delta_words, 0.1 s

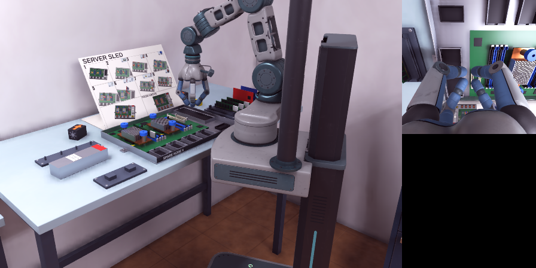R -34 491 1488, -1 100 -1, -100 -1 -2, 20, tips 0 -19 156, 20 0 155, 0 20 156, -17 0 155. Base. Camera 584, 0 39 92, 100 0 0

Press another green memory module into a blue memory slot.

R right 46 away 43 tipaway 0 close 10t500506497i489500495m500489495r511500495 B500500500
